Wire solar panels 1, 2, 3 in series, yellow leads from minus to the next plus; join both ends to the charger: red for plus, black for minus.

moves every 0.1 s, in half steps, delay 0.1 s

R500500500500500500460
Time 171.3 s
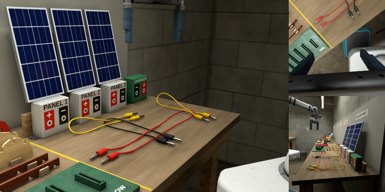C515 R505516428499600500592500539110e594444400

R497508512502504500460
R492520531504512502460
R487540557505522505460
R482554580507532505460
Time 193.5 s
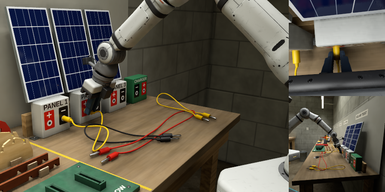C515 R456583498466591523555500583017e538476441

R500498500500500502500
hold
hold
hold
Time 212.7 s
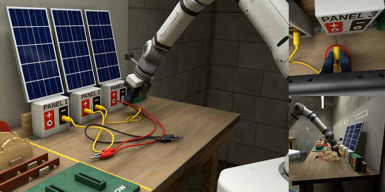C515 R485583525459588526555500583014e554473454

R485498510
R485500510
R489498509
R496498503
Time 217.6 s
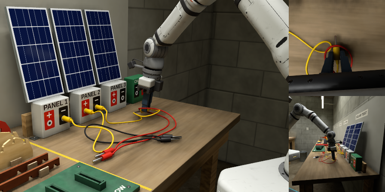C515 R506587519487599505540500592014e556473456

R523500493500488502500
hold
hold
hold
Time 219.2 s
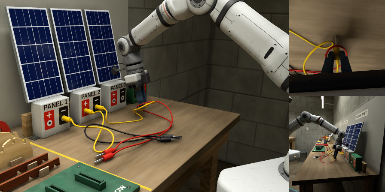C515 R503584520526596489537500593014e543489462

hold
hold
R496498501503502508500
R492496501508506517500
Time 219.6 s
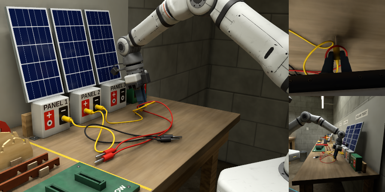C515 R503584520524597490537500593014e543488462

R486492500513510528500
R480490501516512536500
R477490503519512541500
R475490505519512541500
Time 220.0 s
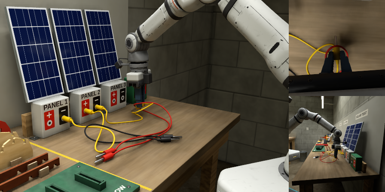C515 R499583520500600500544500590014e550479457

R473490507521512539500
R469490508521510539500
R467492508521510539500
R466492510522510537500
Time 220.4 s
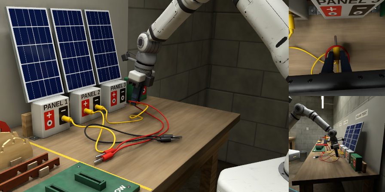C515 R493581522473595515551500586014e555471453

R472494511518508531500
R479494509513506522500
R489496505509504511500
hold
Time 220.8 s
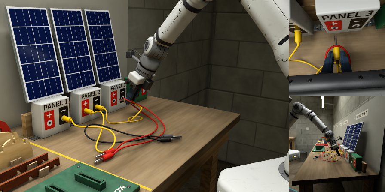C515 R488580524460588527555500583014e556469451

hold
R500500500
R498502502
R489508507
R480514512500500502500
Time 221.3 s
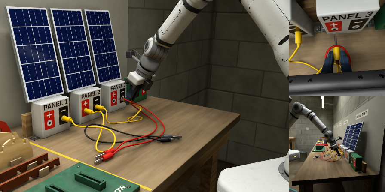C515 R488580524460587527555500583014e556470452

R476512513
R478506513
R480502512
R482502512
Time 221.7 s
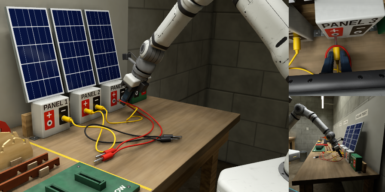C515 R484582526459587527555500583014e553473454

R480498514
R482498514
R485498510
hold
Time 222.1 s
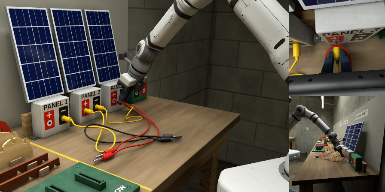C515 R480583529459588526555500583014e551476455

hold
R496500503502500502510
hold
hold
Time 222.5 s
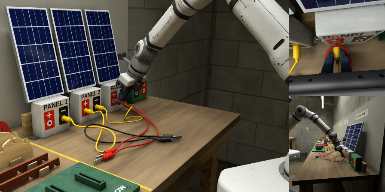C515 R480582529459587527555500583021e551476456

hold
hold
hold
R504486497
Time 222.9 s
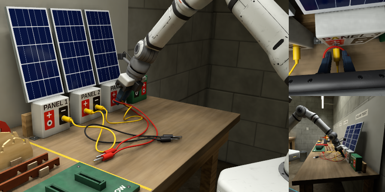C515 R479583529459587527555500583024e551476456

R511472493
R515462494
R519462496
R529472508
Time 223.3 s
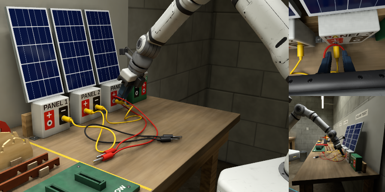C515 R482576528459587527555500583024e554472453

R540484521
R543492528
R537494525
R523494513
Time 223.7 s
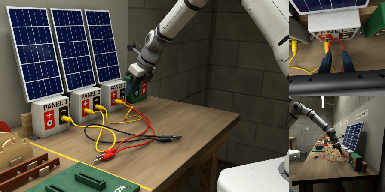C515 R490574533459587527555500583024e559470454

hold
R500500500
hold
R500502502
R499514508498500498500
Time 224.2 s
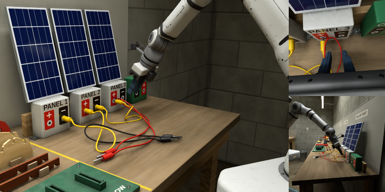C515 R491574534459587527555500583024e559470454

R498530516497500496500
R497542520497500494500
R500548518
R501546510
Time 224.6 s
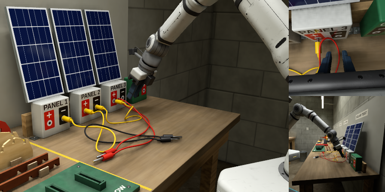C515 R491581537462589525555500583024e556476459

R499544504
R500540500
R500534500
R502522500
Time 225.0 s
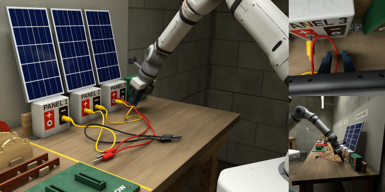C515 R491590538462589525555500583024e554480462

hold
hold
R500498500498500498475
hold
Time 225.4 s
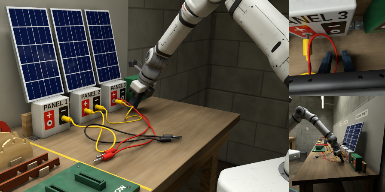C515 R491591538462589525555500583024e554481463

R500500500500500500500
R500500498
hold
hold
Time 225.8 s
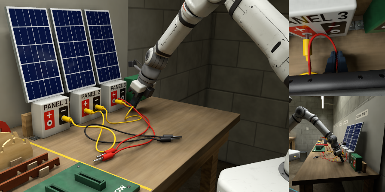C515 R491591538462589525555500583003e554481463

hold
hold
R517490506498506498500
R537480513497514496500
R554478517497522494500
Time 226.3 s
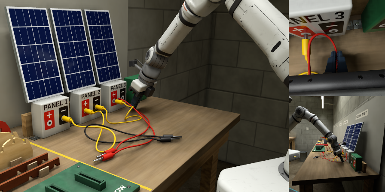C515 R494589539464590526559500581003e556479462

R562486518495530493500
R568498517495536493500
R570504517495540493500
R559514514497538496500
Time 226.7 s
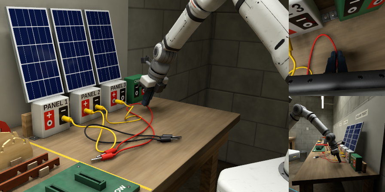C515 R508588542475592530577500564003e560476462

R541524507498532498500
R522520503498520500500
R508508501500508500500
R502500500
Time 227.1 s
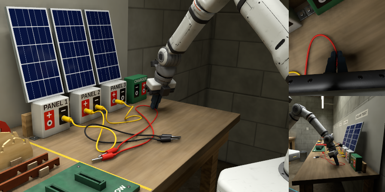C515 R513591543480593532586500552003e560477463

hold
R500498500500500500513
hold
hold
hold
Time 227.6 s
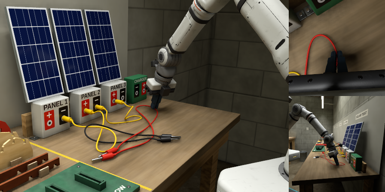C515 R513591543480593532586500552010e560477463

hold
hold
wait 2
R500478498
R496452498500498500500
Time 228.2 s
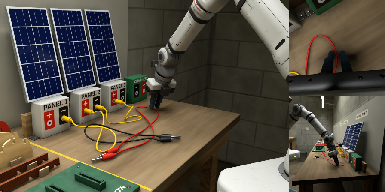C515 R513590543480593532586500552016e561476462

R481430490502490502500
R461424477504480502516
R428434461507464507500
R402448447511452509500
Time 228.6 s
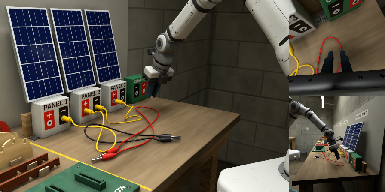C515 R506576539474591532577500563018e562470456

R394468444511452511500
R398482449509460509500
R416502465505474507500
R438518480501488504500
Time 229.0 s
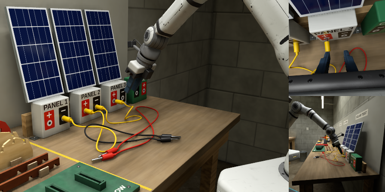C515 R485572529460587528557499582032e556469451

R467518494
hold
R500500500500500500500
hold
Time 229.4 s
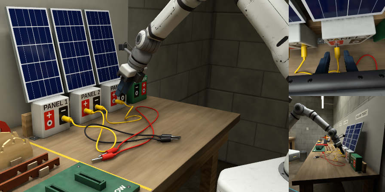C515 R481574528459587527556500583032e554471452

hold
R500516500
R498534502
R498544502
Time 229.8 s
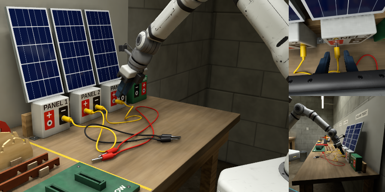C515 R481578528459587527556500583032e553473453

R498538502
R502522500
R500508500
hold
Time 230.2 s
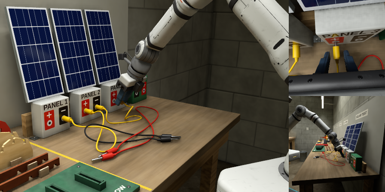C515 R480583529459587527556500583032e551475455

R500498498500500500468
hold
hold
hold
hold
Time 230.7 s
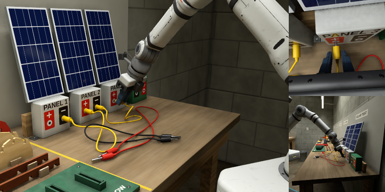C515 R481583528459587527556500583017e551475455

hold
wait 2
R491500507
R484500512
R476500515
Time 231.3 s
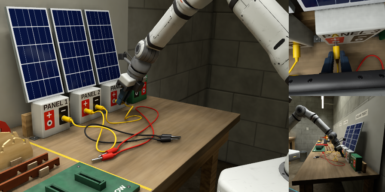C515 R480583529460588526555500583014e551476456

R471500519
R469500520
R476500517
R478500515
